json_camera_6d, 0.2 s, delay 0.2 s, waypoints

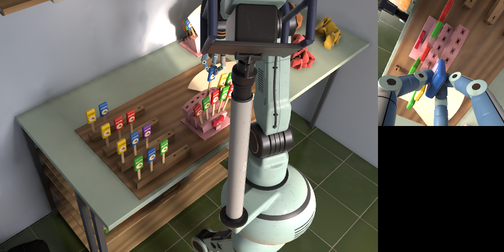R 88 -221 1531, -13 75 65, -69 -54 48, 5, tips 0 -19 146, 5 3 146, -6 3 146. Base. Camera 1242, 6 -68 -73
{"arm": {"position": [0.088, -0.221, 1.531], "rotation": [-0.714, 0.384, -0.586, -0.687, -0.544, 0.481], "gripper": 0.005, "thumb": [0.000, -0.019, 0.146], "index": [0.005, 0.003, 0.146], "middle": [-0.006, 0.003, 0.146]}, "base": [0.000, 0.000, 0.000]}

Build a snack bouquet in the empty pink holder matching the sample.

{"arm": {"position": [0.105, -0.213, 1.563], "rotation": [-0.715, 0.389, -0.581, -0.688, -0.540, 0.485], "gripper": 0.005, "thumb": [0.000, -0.004, 0.139], "index": [-0.011, -0.007, 0.134], "middle": [0.012, -0.007, 0.133]}, "base": [-0.001, 0.000, 0.000]}
